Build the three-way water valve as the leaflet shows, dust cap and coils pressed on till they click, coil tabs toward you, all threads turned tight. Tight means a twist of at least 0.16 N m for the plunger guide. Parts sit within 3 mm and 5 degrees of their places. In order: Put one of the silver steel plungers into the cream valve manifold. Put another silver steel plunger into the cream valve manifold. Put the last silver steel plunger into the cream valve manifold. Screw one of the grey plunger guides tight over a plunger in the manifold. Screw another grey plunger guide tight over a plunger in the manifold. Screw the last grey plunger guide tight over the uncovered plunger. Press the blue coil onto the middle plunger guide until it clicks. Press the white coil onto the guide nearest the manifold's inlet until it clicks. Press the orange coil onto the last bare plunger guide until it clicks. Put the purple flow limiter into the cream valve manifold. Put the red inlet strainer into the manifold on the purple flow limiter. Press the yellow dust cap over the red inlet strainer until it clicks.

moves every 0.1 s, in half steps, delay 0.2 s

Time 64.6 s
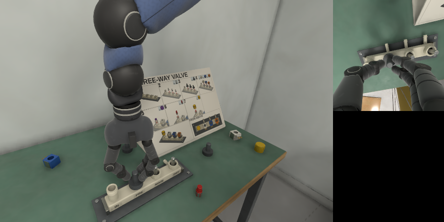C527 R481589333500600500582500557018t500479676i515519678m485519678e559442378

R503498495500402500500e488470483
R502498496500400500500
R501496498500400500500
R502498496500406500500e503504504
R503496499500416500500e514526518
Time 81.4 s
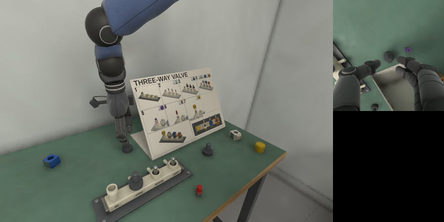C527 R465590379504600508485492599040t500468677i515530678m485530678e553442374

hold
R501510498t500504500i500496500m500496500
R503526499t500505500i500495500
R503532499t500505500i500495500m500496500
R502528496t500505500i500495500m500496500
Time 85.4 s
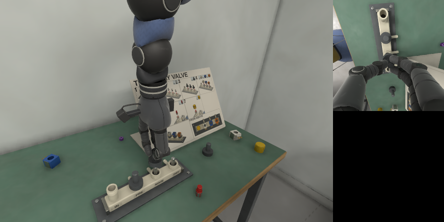C527 R496579341501600509457492590003t500488676i515512678m485515678e568426377

hold
hold
hold
R499498497
R499502497505500503500
R502506496510498507500e491500496
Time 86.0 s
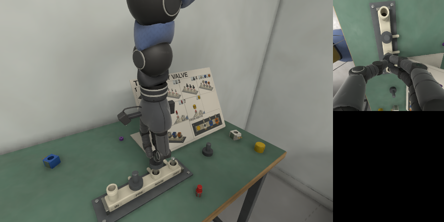C527 R496579341501600509458493590003t500488676i515512678m485515678e568426377

R503508495
R502508496504500502500
R502508496
R499508497
R499508497
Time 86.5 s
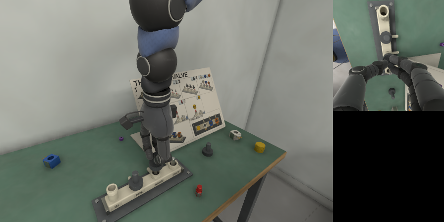C527 R496581341498599514457487590003t500488676i515512678m485515678e566426376

R499508497
R502506496e504520511
R502508496e509532518
R501508498e509534518
R499508497e506530514
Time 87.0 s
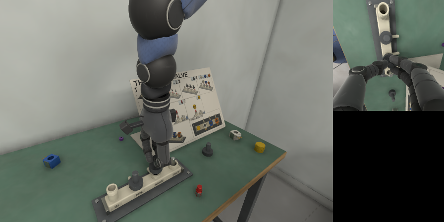C527 R496584341498599513457487590003t500488676i515512678m485515678e566431378

R499508497e504524511
R499508497
R499504497
R500504496
R502504496
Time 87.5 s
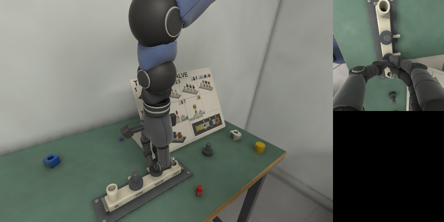C527 R496587341498599514457487590003t500488676i515512678m485515678e566435380

R501502498
R501496498
hold
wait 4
R501498498500512500500i500490496m500490496
R501498498500526500500t500511496m500489496
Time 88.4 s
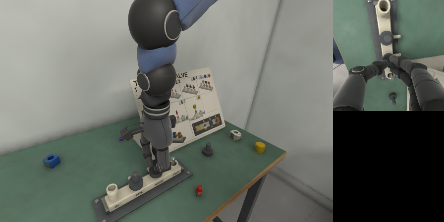C527 R496588341498599514457487590003t500488676i515512678m485515678e566436380

R499498497500554500500
R497500496500582500500t500512495
R496500498500596500500e487530503
R496498498500602500500
R497498501502602501500
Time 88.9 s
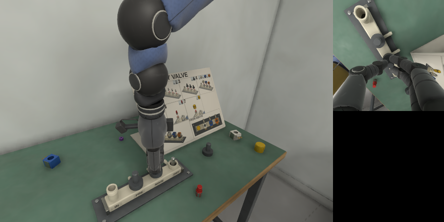C527 R495588341506599512514488598003t500488676i515511678m485515678e564440380

R497500501502604501500
R499500502500606500500e513538515
R501498503499608502500
R502498501501606503500
R504500502501604503500
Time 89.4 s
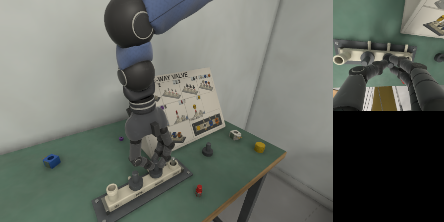C527 R494588343512599501594489533003t500487676i515511678m485514677e567450384

R504500502501600503500e542540528
R504498502503600504500
R504500500503600504500e544536524
R506500501503600504500
R507498499503598504500
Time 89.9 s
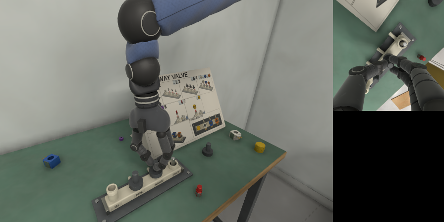C527 R494588344506600494587491451003t500487676i515511678m485514677e578460391

R505498498504596502500e531528513
R505500498504594500500
R506498496504592500500
R506498496504592500500e518520509
R506498496503594499500
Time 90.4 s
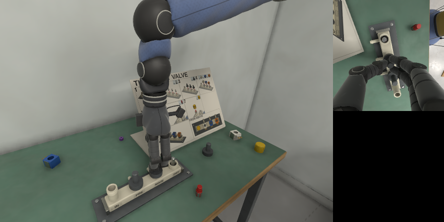C527 R496588344499600495507495400003t500487676i515510678m485514677e586467395

R504500496504592497500
R505498494504592497500e496518498
R505498494504590497500e495514497
R505498494502592496500e493516496
R504498493502592496500e494518499
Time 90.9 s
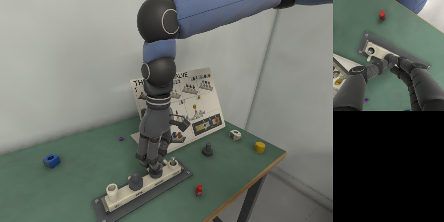C527 R497588344498600499427498431002t500488676i515511678m485515677e587471395

R504498493502590496500e494520499
R503498495501590498500
R501498494501592498500e499518502
R501498494500592500500t500513494i500490496m500491497
R501498494500590500500e502516501
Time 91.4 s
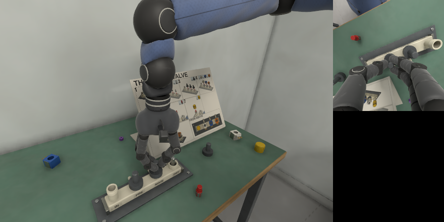C527 R497588343500600500400500503002t500488676i515511678m485515677e586475395

R501498494500588500500e497508501
R500498496500576500500
R500498496500542500500
R501498498
R501498498501502498500e492466498
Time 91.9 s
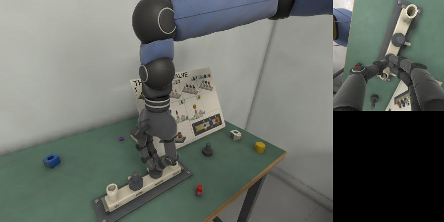C527 R497588342499600500425500567002t500488676i515511678m485514677e586478395

Re492466498
hold
hold
R503498499500498500500t500512495i500491497e504492502
Rt500506497i500496498m500496498e500480500
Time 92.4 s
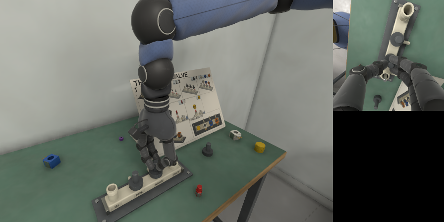C527 R497588342500600500426500568001t500488676i515511678m485514677e585474394

R501498498500496500500t500496500i500504500m500502500
R500498500500490500500t500491500i500508500m500505500
R499498502500470500500t500491501i500509501m500505501
R499496502500444500500i500508501m500505501
R500496500501424498500t500498500e495484497
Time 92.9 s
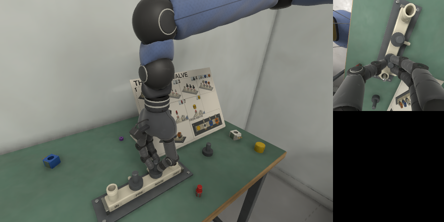C527 R497588342500600500416500554016t500480677i515518678m485518678e584471394

R501496498501410498500i500501500m500501500
R498496499500406500500i500499500e497482496
R498498499500406500500m500499500
R498496499500406500500
R500496500500406500500e498482499
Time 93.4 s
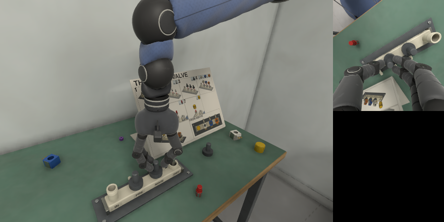C527 R496588343500600500404500472018t500479676i515520678m485520678e583466393

R501498498500406500500
R496498498500406500500e492476494
R499500497501406498500
R496494498500406500500
R498494499500408500500e496480496
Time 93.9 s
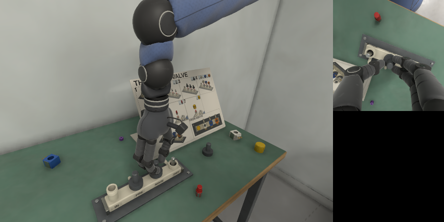C527 R496588343500600500462500407018t500479676i515520678m485519678e581459392

R498496499500408500500
R497498496500406500500
R498498495500404500500e492480494
R498498495500404500500
R497496496500404500500
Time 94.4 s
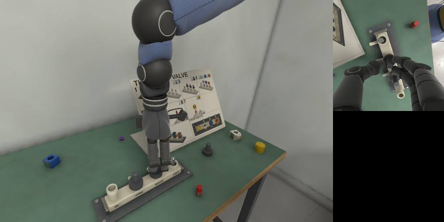C527 R495588343500600500549500413018t500479676i515520678m485519678e579453390

R499498497500404500500e489476490
R499496497500404500500
R499496493500402500500
R501498494500400500500
R500496496500400500500e487472487
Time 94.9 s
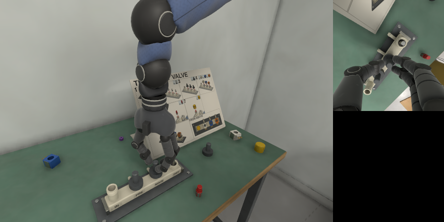C527 R495588343500600500597500477018t500479676i515520678m485519678e576447388

R500496496500402500500
R501496494500404500500
R503498495500404500500e490478488
R502498496500404500500
R502496496500402500500
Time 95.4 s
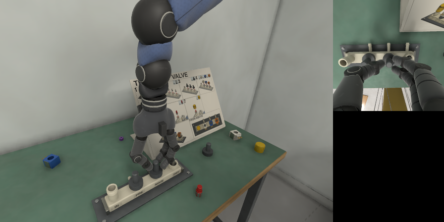C527 R495588342500600500570500572018t500479676i515520678m485519678e572439384

R502498496500402500500e487474485
R502498496500402500500
R502496496500410500500e507514508
R504496497500418500500e517532520
R504498500500438500500
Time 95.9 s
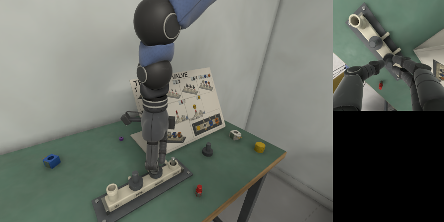C527 R496588342500600500495500600018t500479676i515520678m485519678e571434382

R501498498500460500500
R498496495501482498500
hold
R501498498500500500500
hold
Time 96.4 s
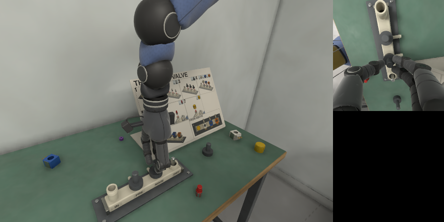C527 R496588342500600500462500592018t500479676i515520678m485519678e571434382

R501498498t500502500i500497500m500498500
Rt500504500i500495500m500495500
R498498495t500504500i500495500m500495500
R499498493t500504500i500494500m500495500
Rt500504500i500494500m500495500
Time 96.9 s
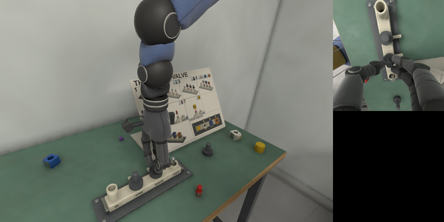C527 R496588342500600500462500593011t500482676i515516678m485515678e571435382

R500496496t500504501i500499500m500499500
R501496494500502500500t500499500i500498499m500498499
Rt500504498i500495498m500495498
Rt500509495i500490496m500490496
Rt500513494i500487495m500487495
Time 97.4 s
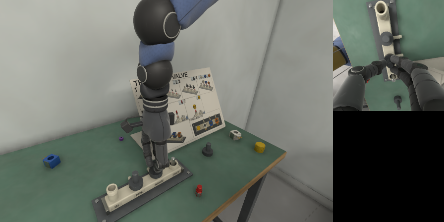C527 R496588341500600500463500593006t500486676i515514679m485515679e571435382

R500498496500502500500t500511495
R500496496500508500500
R500496496500516500500
R500496496500544500500i500490496
R498496495500574500500
R496496496500590500500
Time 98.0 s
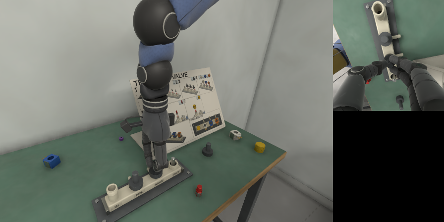C527 R496588341500600500480500598003t500487675i515511678m485514678e572436383

R496496496500596500500
R497496496500598500500e513532515
R497496496501602503500
R497496496502600501500e508528511
R496496498500600500500
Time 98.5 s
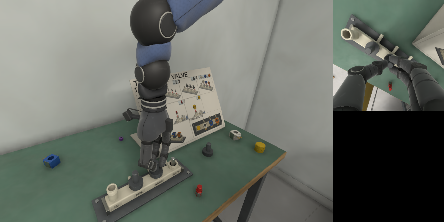C527 R495588342500600500564500577003t500487675i515511678m485514678e575445387

R496496498500598500500
R498496499499600502500e513530511
R499496497499600502500
R499496497500600500500
R500496500500600500500e511530510
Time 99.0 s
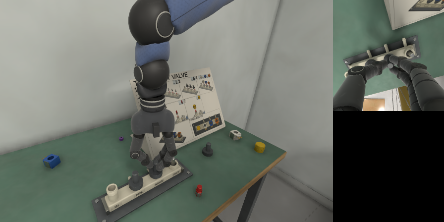C527 R494588343500600500600500503003t500487676i515511678m485513678e577452389

R501496498502600501500
R501496498502598501500
R501496498500600500500e512524508
R501496498500596500500
R501496498502596501500
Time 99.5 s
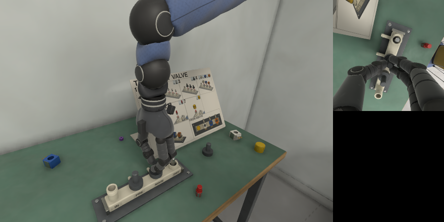C527 R495588344500600500554500416003t500486676i515510678m485513678e580459392

R502496496502596501500e513526509
R504496497502594501500
R504496497500594500500e511520505
R503496495500594500500
R503496495502594501500
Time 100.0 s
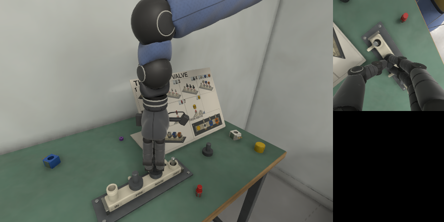C527 R496588344500600500476500403003t500486676i515510678m485513678e583465393

R503496495502594501500t500512495i500493497e510522507
R503496495500594500500
R503496495500594500500e507518504
R504496493500594500500
R502496492500594500500
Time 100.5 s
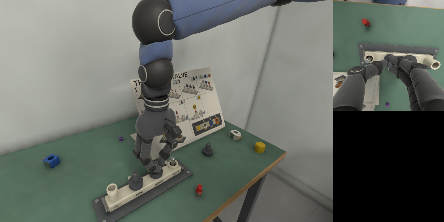C527 R497588343500600500406500467003t500486676i515510678m485513678e584470394

R502496492500594500500
R500496491500594500500
R500496491500592500500
R501496494500566500500
R501496494501528498500i500491497m500487495e496494500
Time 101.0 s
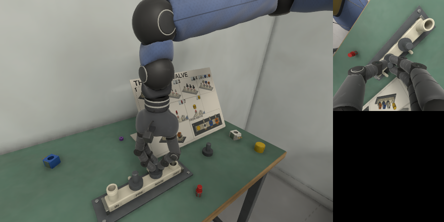C527 R496589342500600500410500544003t500487676i515511678m485513678e586477395

hold
R500496496500500500500
R502496496
Rt500510496i500492497m500488496
Rt500504498i500496498m500495498e500492500
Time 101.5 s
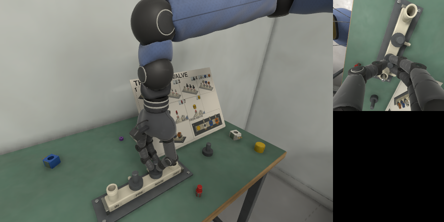C527 R496589342500600500422500563003t500487676i515510678m485513678e585476395

R502496496501498498500t500499500i500501500m500501500e497482501
R500496496501496498500t500498500i500502500m500502500e497486501
R500496496500494500500t500497500i500503500m500503500e502496501
R500498500500476500500t500496500i500503500m500503500e504498502
R499498502500452500500t500496500i500507499m500504499
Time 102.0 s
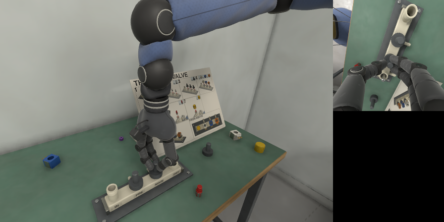C527 R496588342500600500421500561007t500485676i515513679m485516679e584473394

R497498501500430500500i500507499m500503499e500486500
R498496499500416500500t500498501m500501500
R500496500500410500500i500501500
R501498498500408500500e497486496
R500496500500408500500
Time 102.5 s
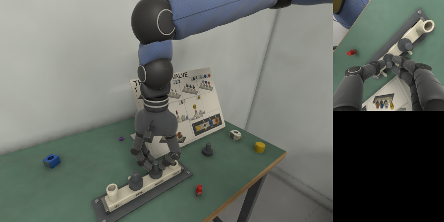C527 R496588343500600500400500498018t500480677i515520678m485520678e584470394

R500496500500406500500
R498496499500408500500e496482498
R498498499501408498500
R498498499500406500500e490480493
R497498496500404500500
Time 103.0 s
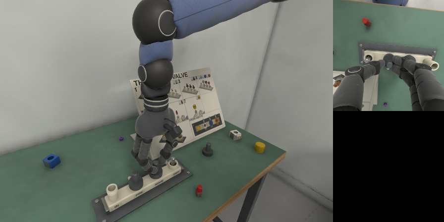C527 R496588343500600500431500428017t500480677i515519678m485519679e582464393

R499496497502404501500
R499496497500404500500e492480494
R499498497500404500500
R496496498500404500500
R497498496500404500500e488476492
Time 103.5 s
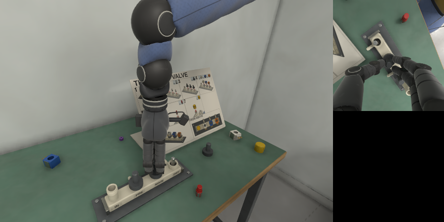C527 R495588343500600500525500403017t500480677i515519678m485519679e580458391

R498498495500404500500
R498496495500404500500
R500498496500404500500
R500496496500402500500e491476491
R500496496500402500500
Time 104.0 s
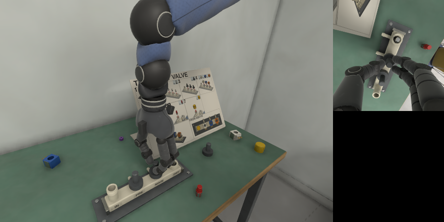C527 R495589343500600500592500461017t500480677i515519678m485519679e577452389

R498496495500404500500
R501498494500406500500e489476490
R500496496500404500500
R502496496500404500500
R503498495500404500500e492478489
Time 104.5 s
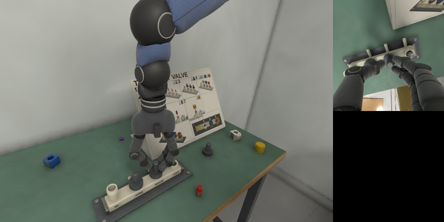C527 R495588342500600500591500542017t500480677i515519678m485519679e574443386

R502496496500402500500
R502496496500404500500
R502496496500404500500
R502498496500412500500
R502498496500418500500e496492496
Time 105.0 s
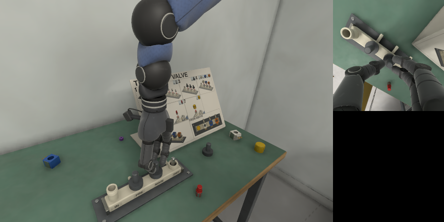C527 R495588342500600500521500598017t500480677i515519678m485519679e571437383

R501496498500438500500
R503498499500462500500
R501498498500480500500
hold
hold
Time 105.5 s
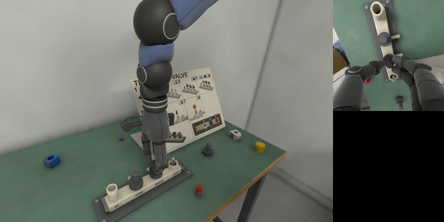C527 R496588342500600500463500593017t500480677i515519678m485519679e571434382

R502498496t500503500i500498501m500496500
R503498495t500506500i500496501m500494500
R503498495500502500500i500495500m500494500
Rt500506500i500494500m500493500
R500496496t500501499i500494499m500498499
